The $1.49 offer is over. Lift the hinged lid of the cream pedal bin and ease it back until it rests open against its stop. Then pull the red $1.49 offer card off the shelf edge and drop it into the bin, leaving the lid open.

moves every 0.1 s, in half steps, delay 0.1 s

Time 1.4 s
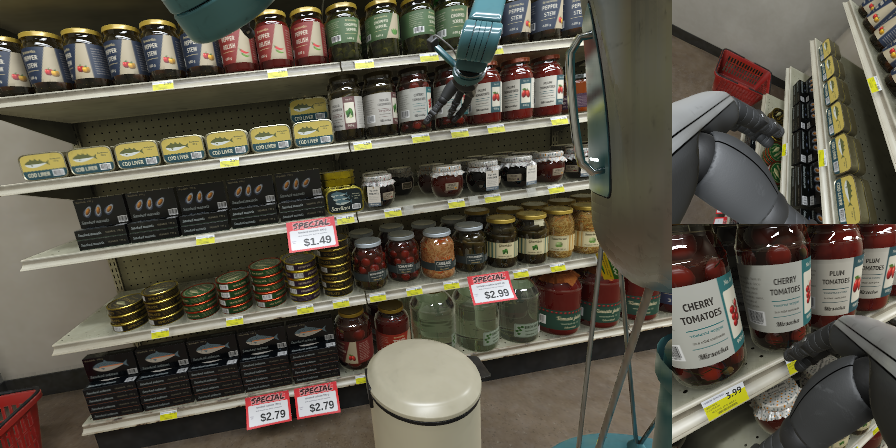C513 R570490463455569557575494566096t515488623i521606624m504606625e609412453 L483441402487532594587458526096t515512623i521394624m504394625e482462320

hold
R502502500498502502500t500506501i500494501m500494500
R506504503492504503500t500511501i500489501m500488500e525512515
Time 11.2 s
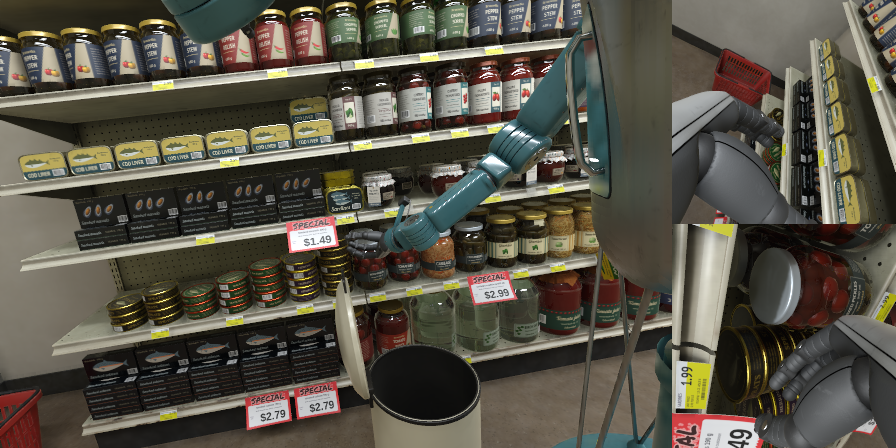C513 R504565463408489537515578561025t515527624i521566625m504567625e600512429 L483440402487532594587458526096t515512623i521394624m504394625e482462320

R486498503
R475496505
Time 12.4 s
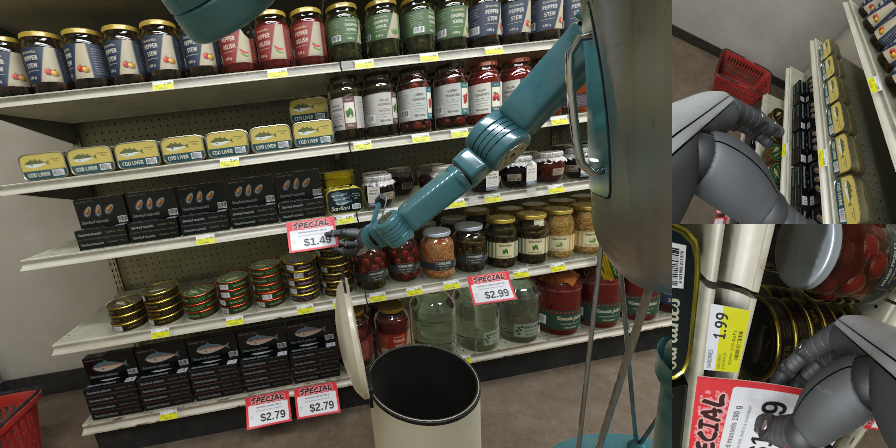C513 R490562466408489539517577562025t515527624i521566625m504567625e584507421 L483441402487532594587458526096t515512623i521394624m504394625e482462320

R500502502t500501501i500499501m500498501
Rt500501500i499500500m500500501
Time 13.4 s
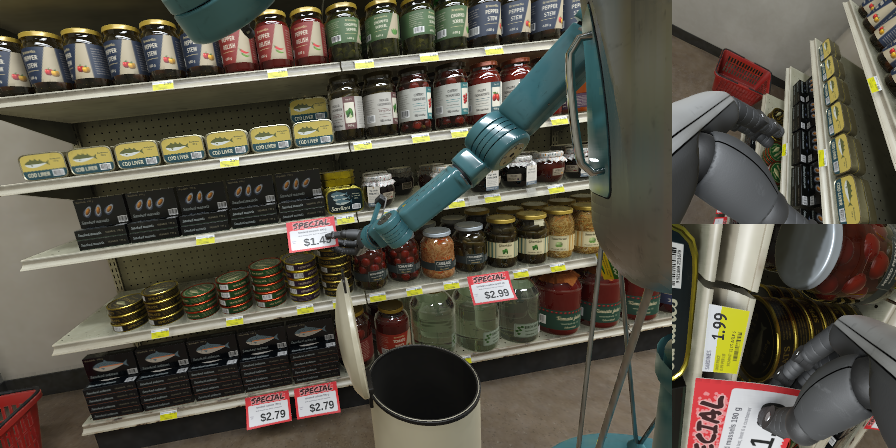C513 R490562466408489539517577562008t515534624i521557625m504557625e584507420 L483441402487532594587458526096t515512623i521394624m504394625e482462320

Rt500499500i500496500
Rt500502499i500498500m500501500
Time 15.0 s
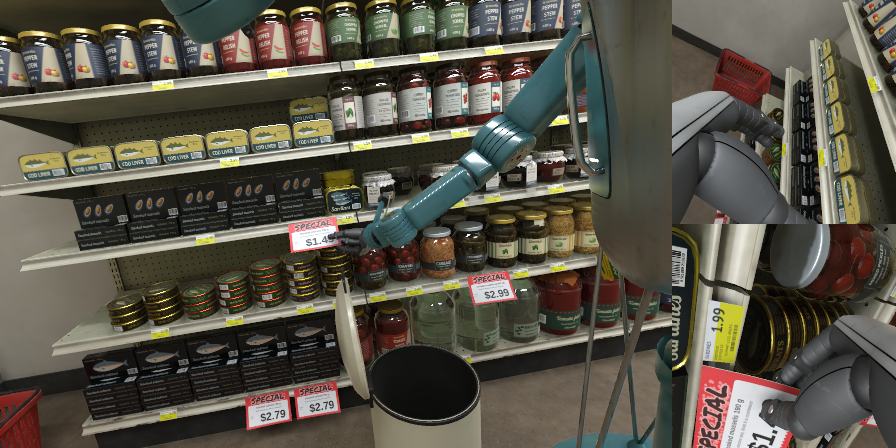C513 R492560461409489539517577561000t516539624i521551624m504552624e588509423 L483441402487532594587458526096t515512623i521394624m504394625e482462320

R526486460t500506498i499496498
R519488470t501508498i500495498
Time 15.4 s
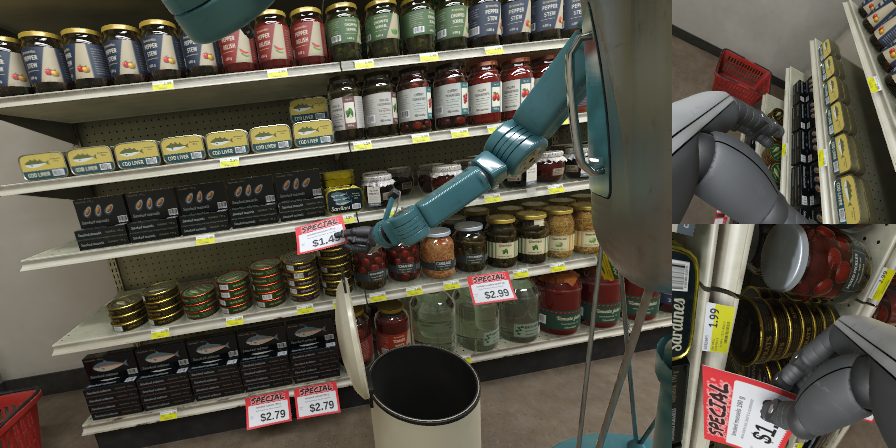C513 R497558453409489539517577561000t515539624i521551624m505552624e596512426 L483440402487532594587458526096t515512623i521394624m504394625e482462320

Rm500499500
hold
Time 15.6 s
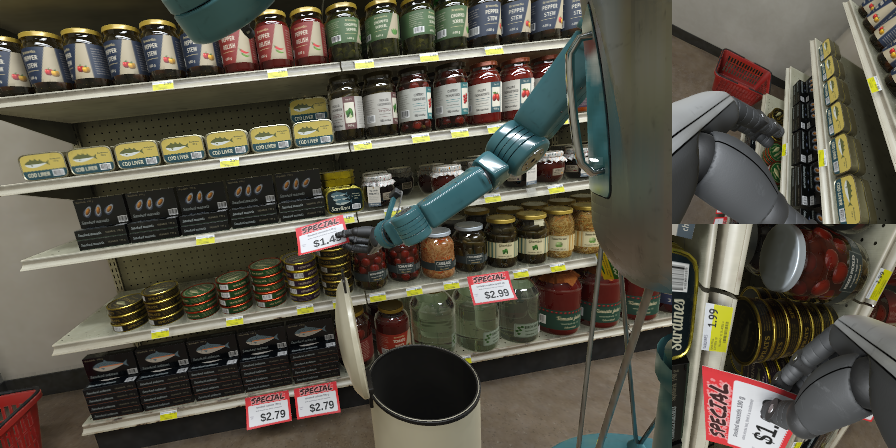C513 R497558452409489539517577562000t515539624i521551625m505552624e597512426 L483441402487532594587458526096t515512623i521394624m504394625e482462320

hold
R512496497496500498500
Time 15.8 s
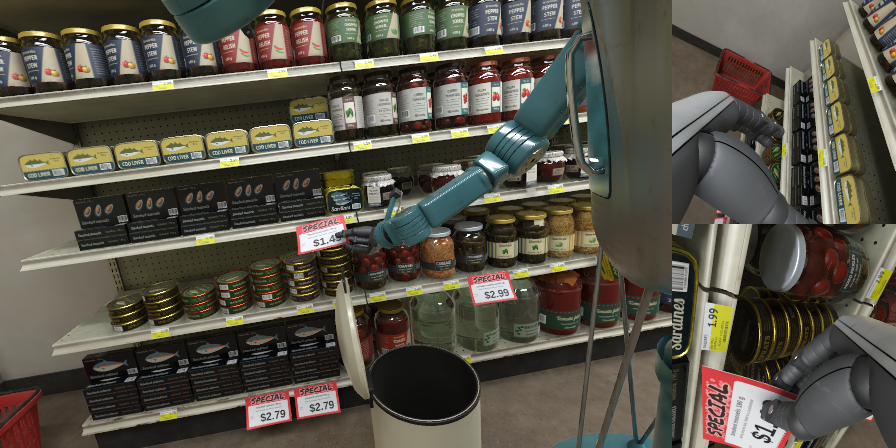C513 R497558452408489539517577562000t515539624i521551624m505552625e597512426 L483441402487532594587458526096t515512623i521394624m504394625e482462320

R527494493495502493500
R549492491491502489500
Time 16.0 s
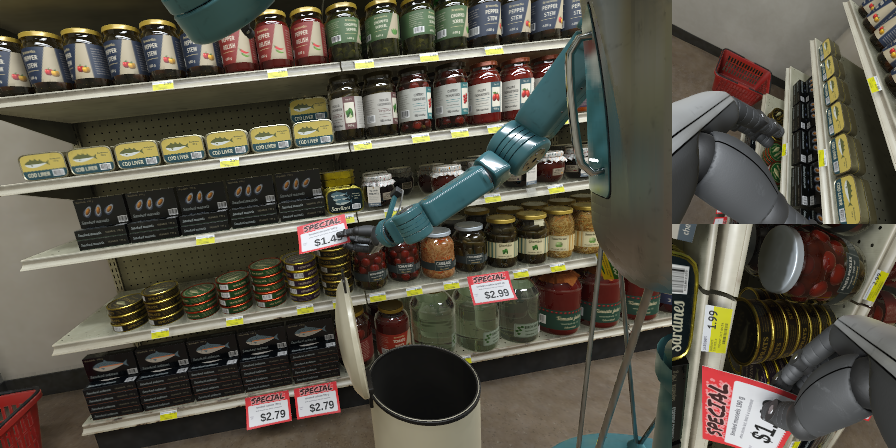C513 R499557452408491539518578560000t515539624i521550624m505552625e598512427 L483441402487532594587458526096t515512623i521394624m504394625e482462320

R566490485489504487500
R584490481486504482500
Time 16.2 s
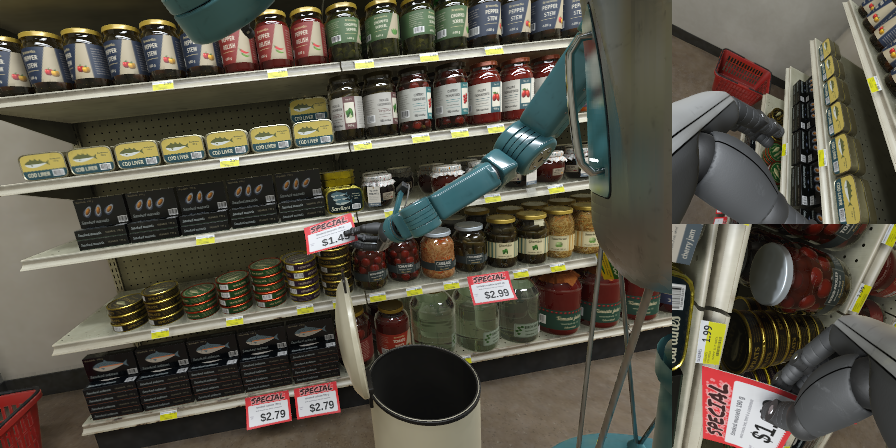C513 R505556451409497540522579557000t515539624i521550624m505552625e603513430 L483441402487532594587458526096t515512623i521394624m504394625e482462320

R595494476482504478500t501507498i500496498m500498499
R597506472481506474500t501508498i500495498
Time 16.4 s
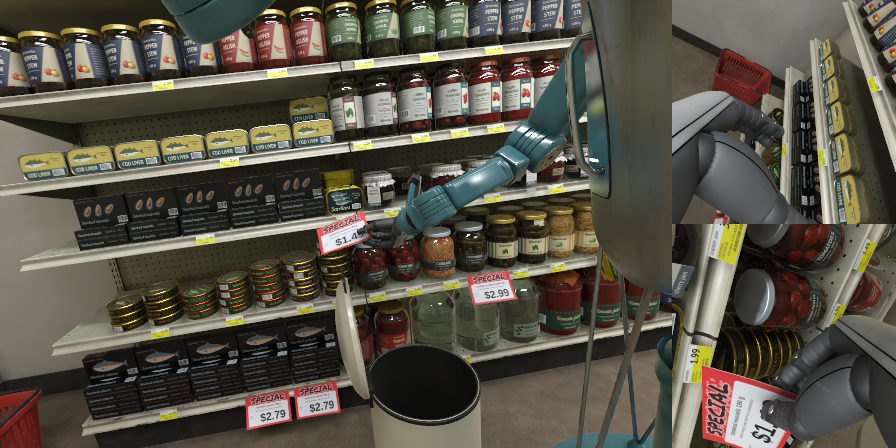C513 R515556448409506542529580552000t515539624i521550624m505552625e611513433 L483441402487532594587458526096t515512623i521394624m504394625e482463320

R592520465481506474500t501509497
R579534458479506474500i499495498
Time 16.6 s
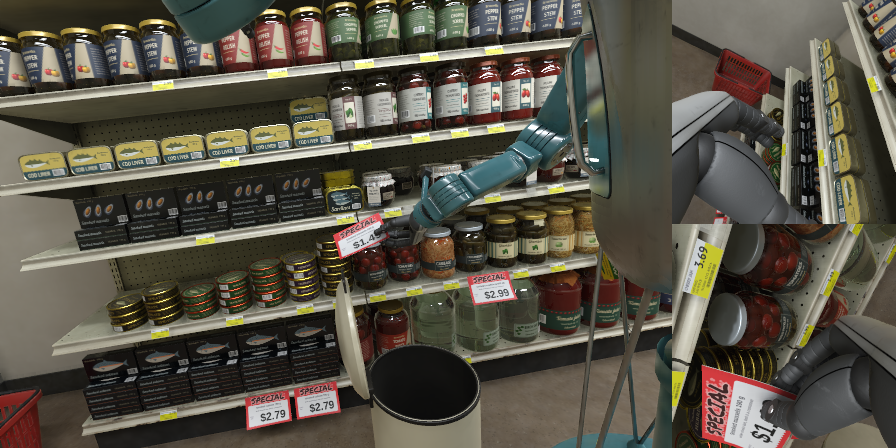C513 R525557445411518543538581545000t516539624i521550624m505552625e618512436 L483440402487532594587458526096t515512623i521394624m504394625e482462320

R567548453479508474500
R554562445479508472500
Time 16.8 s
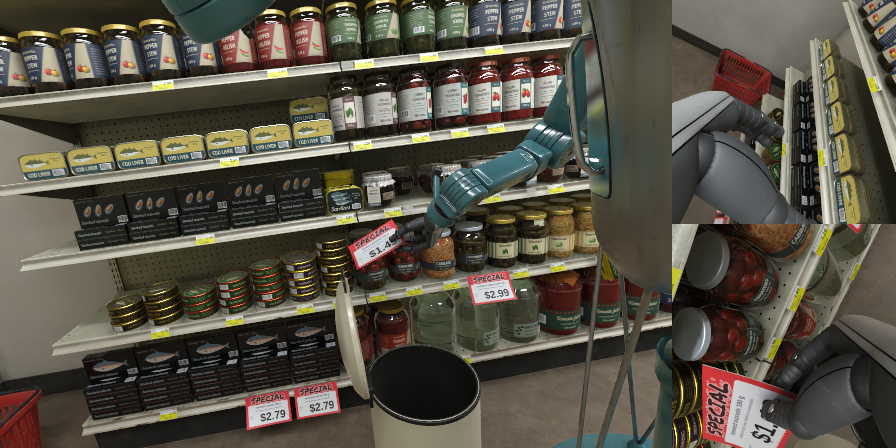C513 R533562440415530543547580537000t516539624i521550624m505552625e623513436 L483440402487532594587458526096t515512623i521394624m504394625e482463320

R540570440479506472500t501506498i500495498
R526574438479506472500t501505499i500496499m500499500
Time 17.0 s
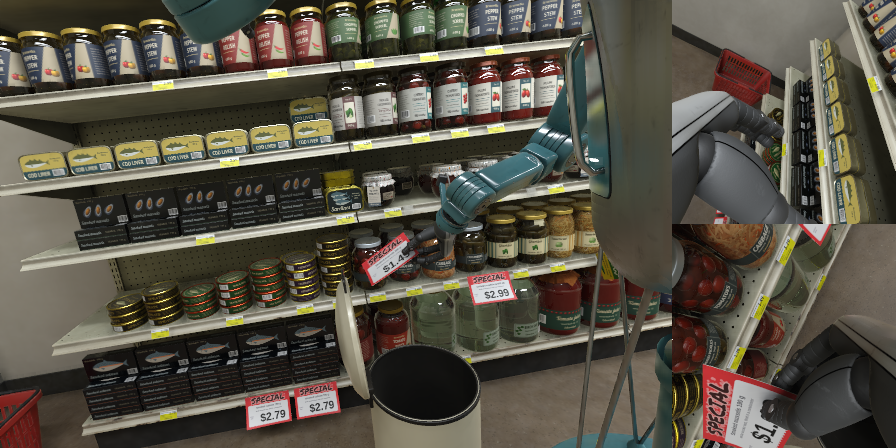C513 R539570433420542542556577530000t516539624i521551624m505552625e624514434 L483441402487532594587458526096t515512623i521394624m504394625e482463320

R519578438479508472500
R515580437477508471500
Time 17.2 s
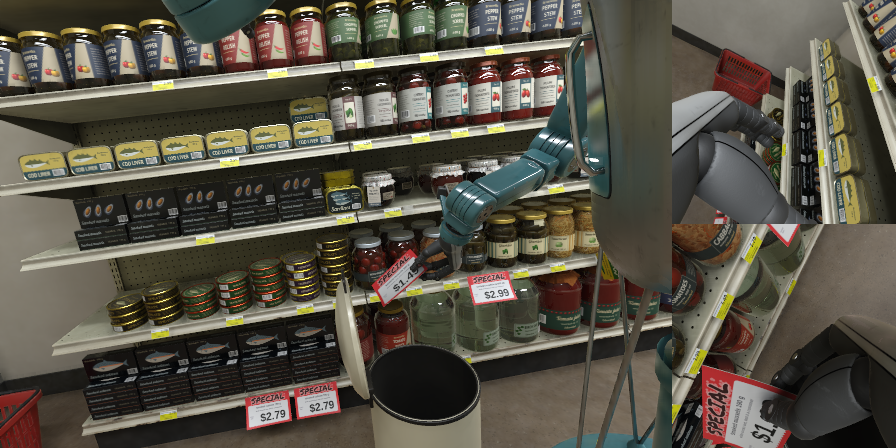C513 R542578426425553540564573522000t516539624i521550625m504552625e622517430 L483440402487532594587458526096t515512623i521394624m504394625e482462320

R510582439477506471500t501507498i499496498m500498499
R508584445479506472500t501508497i499495498
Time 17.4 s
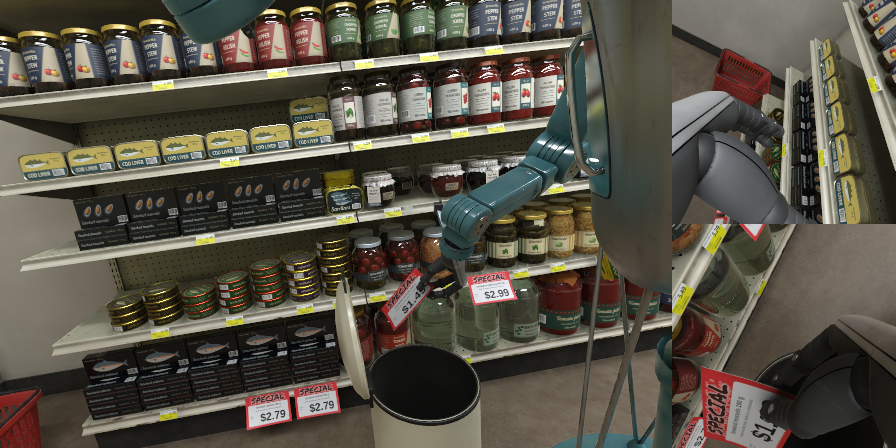C513 R543587420433564537572568514000t516539624i521550625m504552625e618519425 L483441402487532594587458526096t515512623i521394624m504394625e482462320

R507584448479506474500t501509497
R507582456478506476500i500494498m500497499
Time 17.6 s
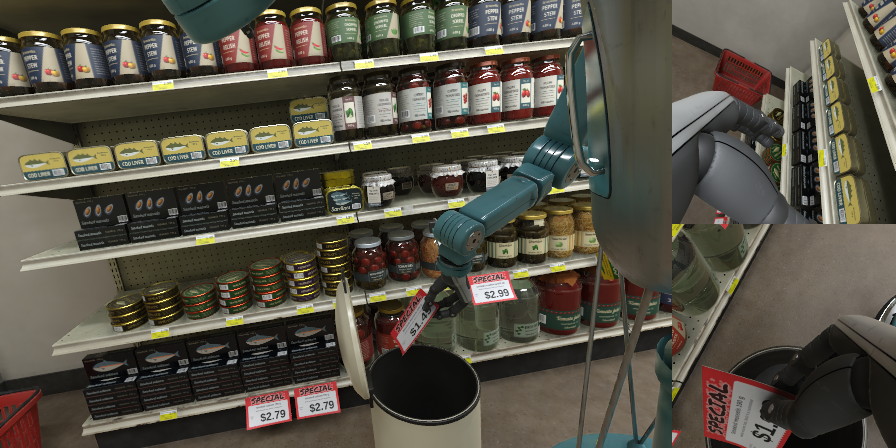C513 R544597413440573533579561507000t516539624i521550625m504552625e613521420 L483441402487532594587458526096t515512623i521394624m504394625e482462320

R505580466482506478500
R504568476486504480500
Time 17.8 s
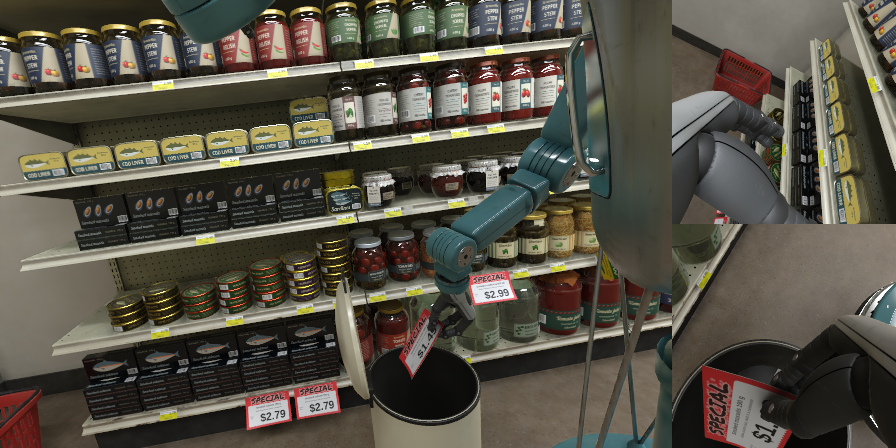C513 R545606409448580528584554501000t516539624i521550625m504552625e608522414 L483440402487533594587458526096t515512623i521394624m504394625e482462320

R506556484490502485500
R505538492493502491500
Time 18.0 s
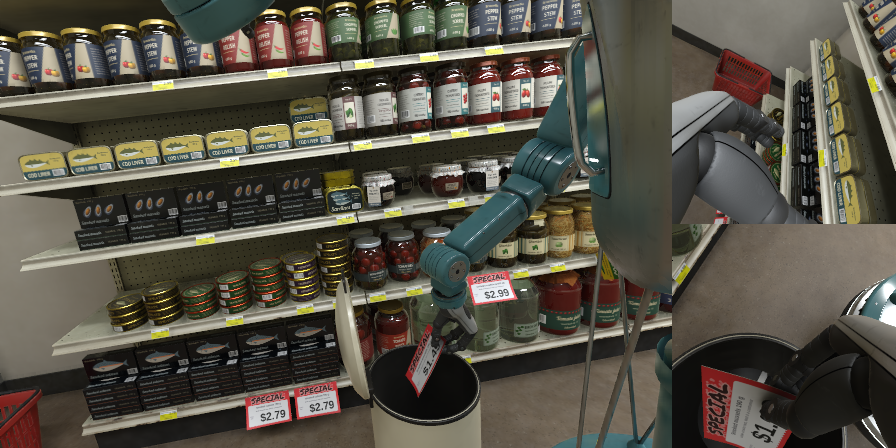C513 R546614406454585525587548497000t516539624i522550625m504552625e602522409 L483441402487532594587458526096t515512623i521394624m504394625e482462320

R502524496496502496500
R502512498t501507498i499495498m500498499
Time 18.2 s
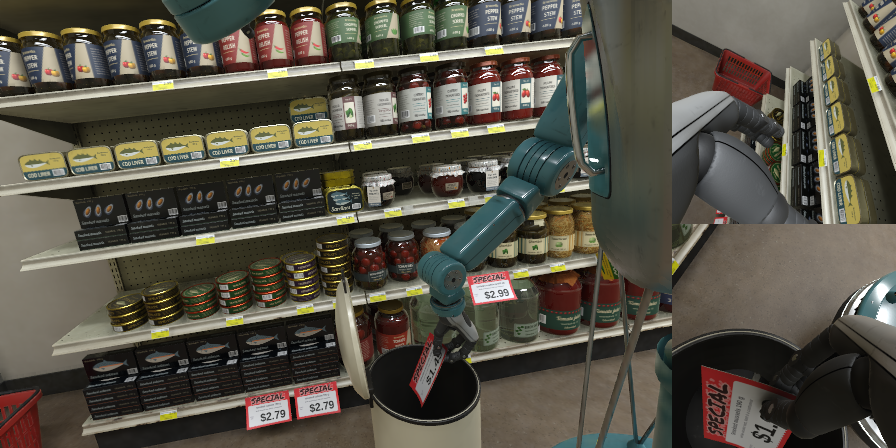C513 R546617405456587524589546496000t516539624i522550625m504552625e598521405 L483440402487532594587458526096t515512623i521394624m504394625e482462320

Rt501506498i499496498m500499499
hold
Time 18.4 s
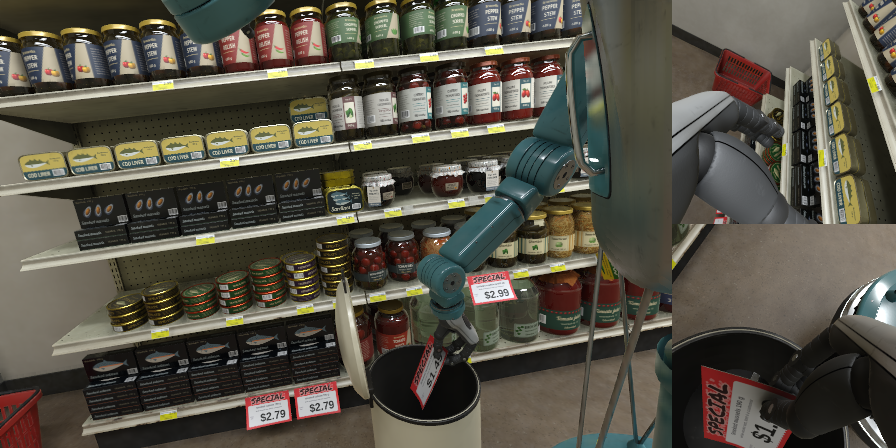C513 R546618405456587523589546495000t516539624i521550625m504552625e597521404 L483441402487532594587458526096t515512623i521394624m504394625e482462320

hold
R500498500t500503499i500498499m500499500
R500496500t500500501i500499500m500499500
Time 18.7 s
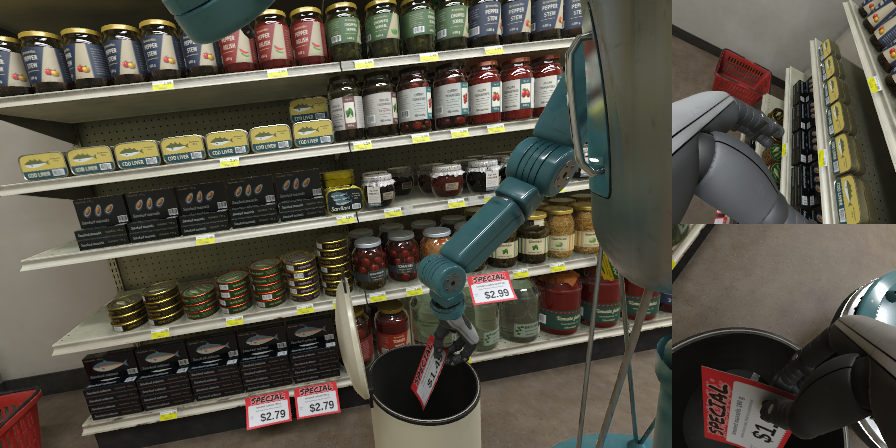C513 R546618405456587523589546495000t516539624i521550624m504552625e597521404 L483441402487532594587458526096t515512623i521394624m504394625e482462320

R500496502t500499500i500501500m500501500
Rt500499500i500502500m500502500
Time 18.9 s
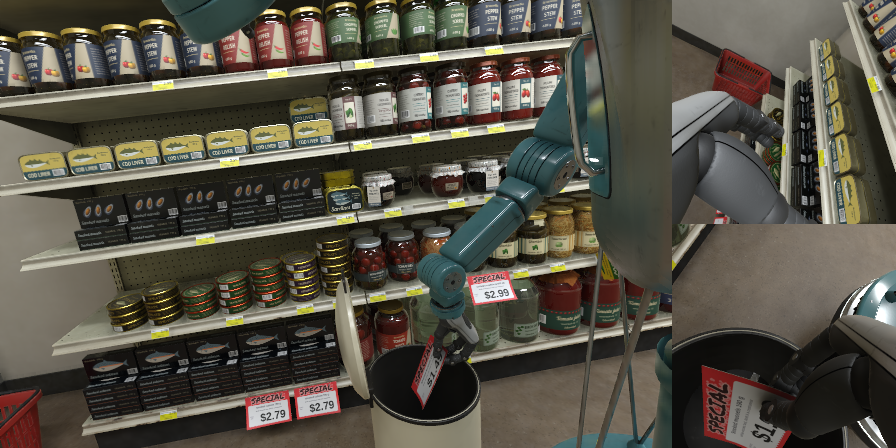C513 R546618405456587523589546495000t515538625i521551625m504552625e597521404 L483441402487532594587458526096t515512623i521394624m504394625e482462320

R500496500t500498499i500502500m500503500
R500494500t500497500i500503500m500503500
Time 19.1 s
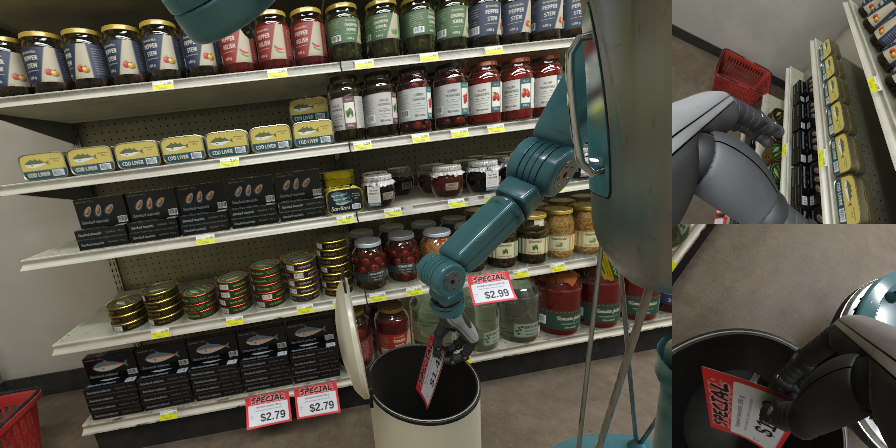C513 R546618405456587523589546495001t515537625i521552625m504553625e597521404 L483441402487532594587458526096t515512623i521394624m504394625e482462320

R500490500t500492500i500510500m500510500
R500482498t500487500i500516500m500515500
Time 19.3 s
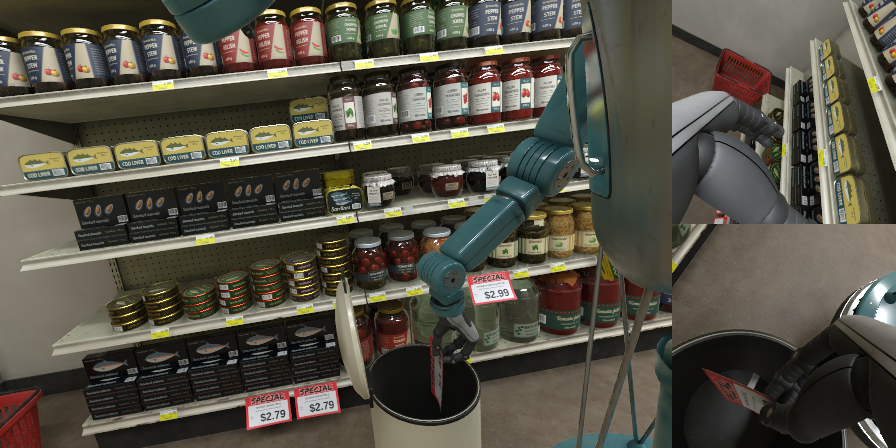C513 R546617405456587524589546495004t515535624i521553625m504555625e598521405 L483441402487532594587458526096t515512623i521394624m504394625e482462320

R504468500t500483500i500520501m500515500
R506452501t500483500i500519501m500517501
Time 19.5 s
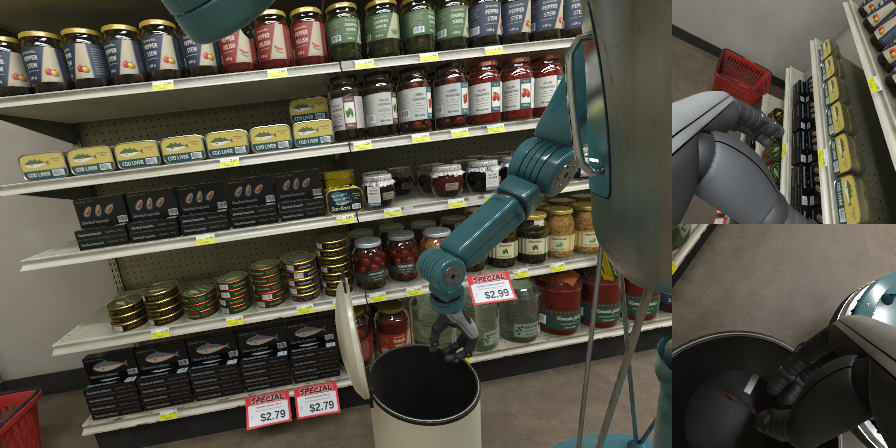C513 R546614405456587523589546495022t515527624i521564625m504565625e599521406 L483441402487532594587458526096t515512623i521394624m504394625e482462320

R506438501t500490500
R506428501t500495500i500506500
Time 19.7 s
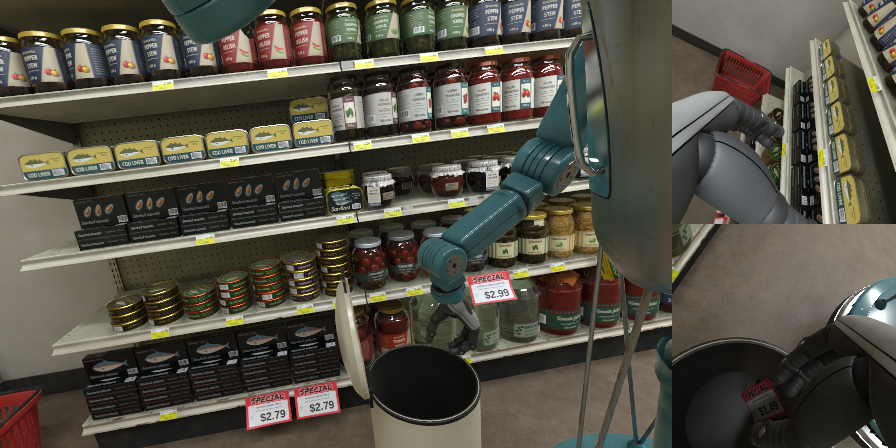C513 R547608405456587523589546495043t515517625i521576626m504575625e602522409 L483441402487532594587458526096t515512623i521394624m504394625e482463320

R506422503
R506424503
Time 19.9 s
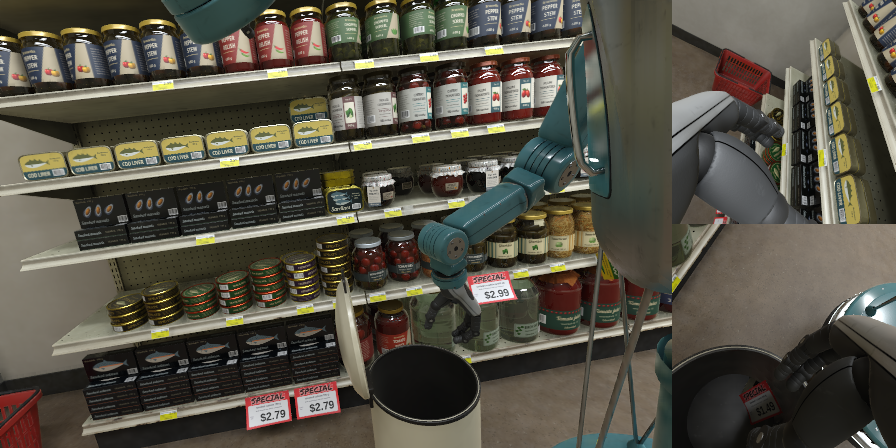C513 R548600405456587523589546495049t515515624i521579626m504579626e606522413 L483441402487532594587458526096t515512623i521394624m504394625e482463320

R504432502
R502444500
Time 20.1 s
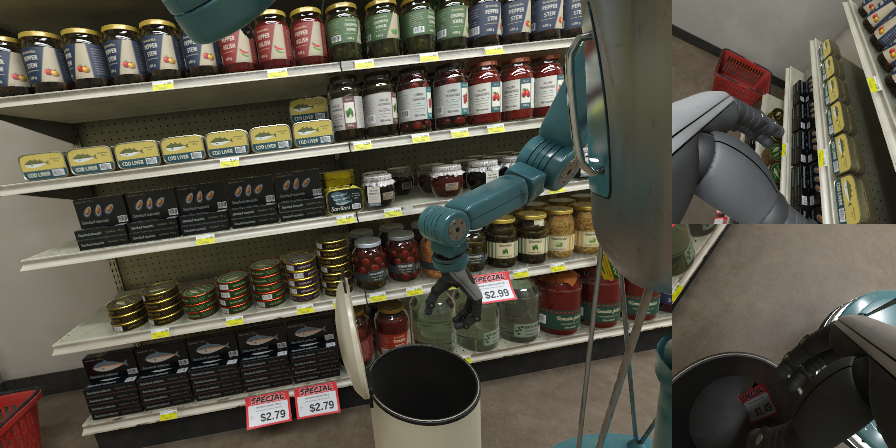C513 R549592405456587523589546495050t515514625i521579626m504579626e608521417 L483441402487532594587458526096t515512623i521394624m504394625e482463320

R502462500
R502476500e504500500
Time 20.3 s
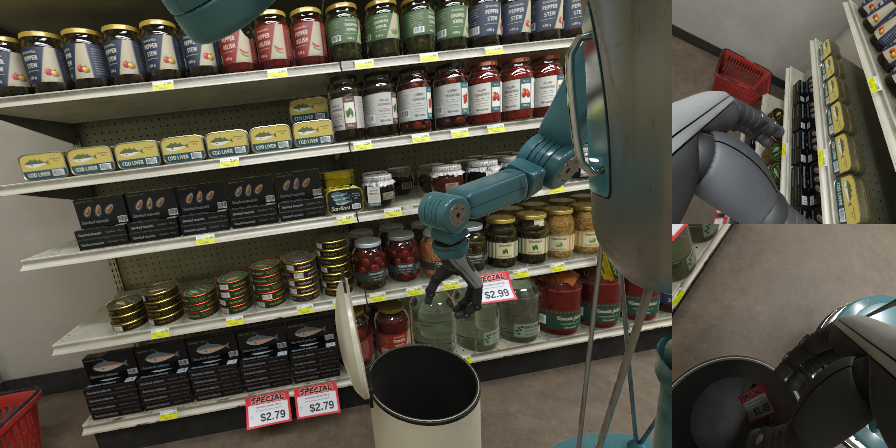C513 R549587405456587523589546495050t515514625i521579626m504579626e609520419 L483441402487532594587458526096t515512623i521394624m504394625e482463320

R500488500
hold
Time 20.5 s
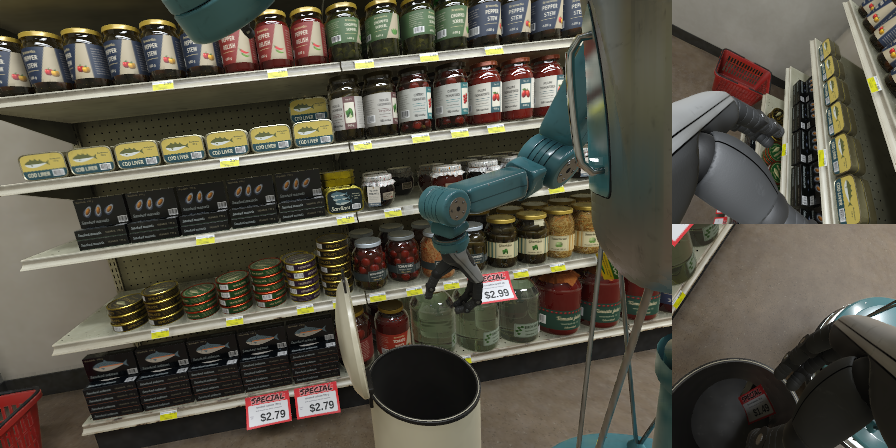C513 R549585405456587523589546495050t515514625i521579626m504579626e610520419 L483440402487532594587458526096t515512623i521394624m504394625e482462320

hold
hold
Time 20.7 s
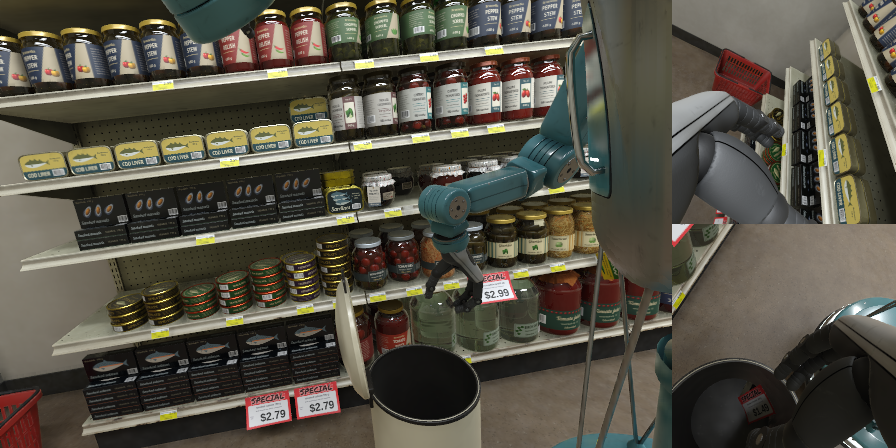C513 R549584405456587523589546495050t515514625i521579626m504579626e610520419 L483441402487532594587458526096t515512623i521394624m504394625e482462320

hold
hold
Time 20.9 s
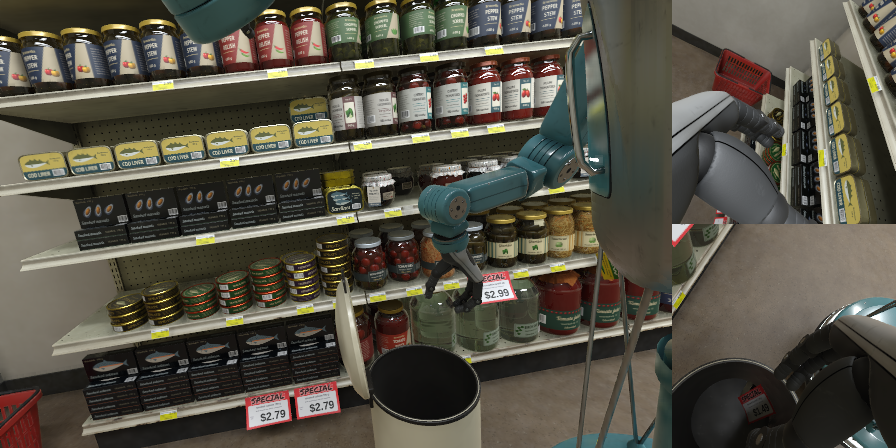C513 R549584405456587523589546495050t515514625i521579626m504579626e610520419 L483441402487532594587458526096t515512623i521394624m504394625e482462320

hold
hold
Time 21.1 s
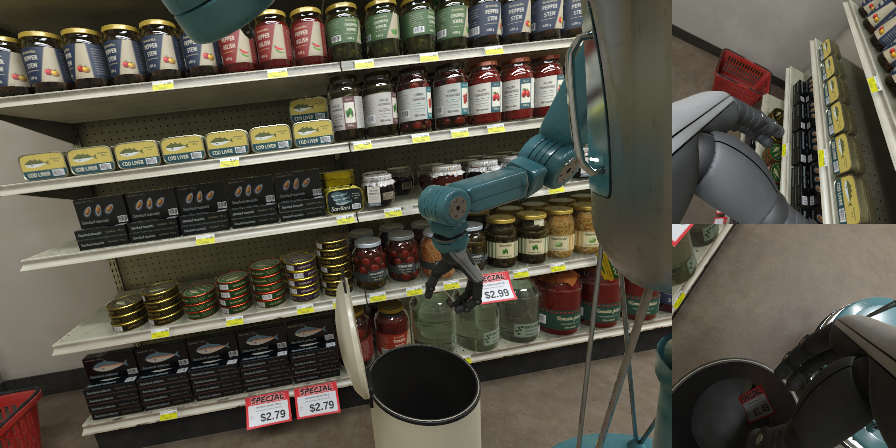C513 R549584405456587524589546495050t515514625i521579626m504579626e610520419 L483441402487532594587458526096t515512623i521394624m504394625e482462320

hold
hold
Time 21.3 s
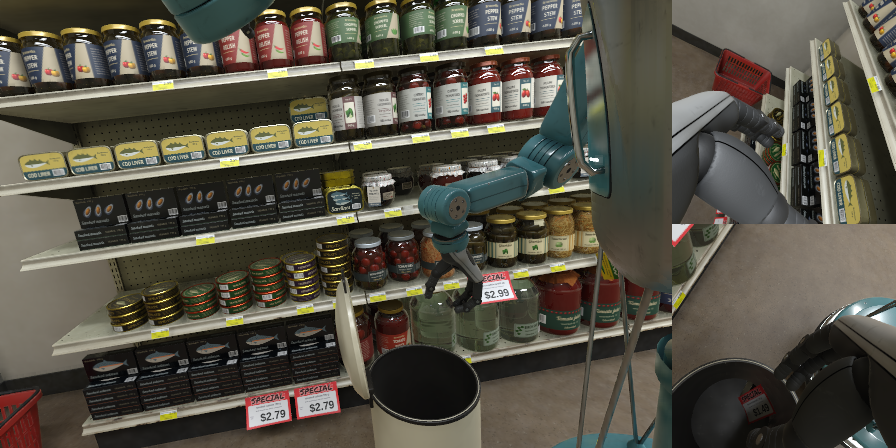C513 R549584405456587524589546495050t515514625i521579626m504579626e610520419 L483441402487532594587458526096t515512623i521394624m504394625e482462320

done
